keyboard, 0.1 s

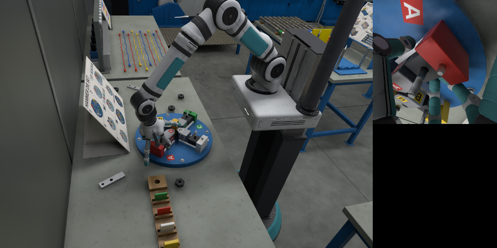R -63 778 847, 20 95 25, -81 2 59, 40, tips 0 -56 146, 111 -36 129, 7 10 144, -9 13 144, -111 -36 130. Base. Camera 835, 5 62 78, 100 -8 0

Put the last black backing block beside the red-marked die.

> x1 middle 2 3 2
